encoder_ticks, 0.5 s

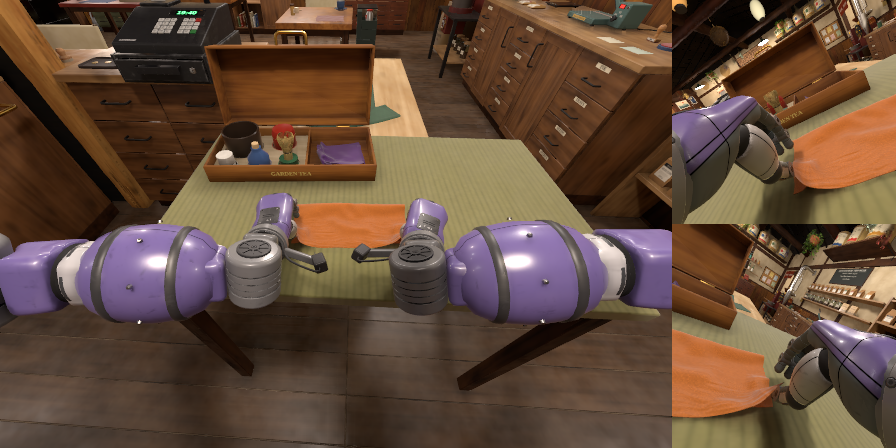R joints 104 39 -106 122 0 -99 118, 544 -135 34, 51 -9 -86, 78 -37 50, 18, tips 15 31 124, 24 63 125, 6 63 125, -10 40 66. L joints 94 45 -95 123 -8 -83 104, 547 112 34, 51 -3 -86, -85 -17 -50, 18, tips 15 -30 125, 24 -63 126, 6 -63 126, -10 -40 66. Torso joints 358. Base. Head 3 48. Camera 186 4 435, 67 3 -74, 5 -100 0
3232,2490,839,3433,2047,917,3389,18,15,31,124,24,63,125,6,63,125,-10,40,66,3116,2558,969,3452,1956,1099,3231,18,15,-30,125,24,-63,126,6,-63,126,-10,-40,66,358,0,0,2048,2078,2594

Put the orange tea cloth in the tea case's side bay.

3319,2603,817,3563,2077,1057,3256,18,15,30,124,24,63,125,6,64,126,-10,41,66,3220,2698,945,3528,2072,1310,3089,18,15,-30,124,24,-63,126,6,-63,126,-10,-40,65,358,0,0,2048,2079,2593
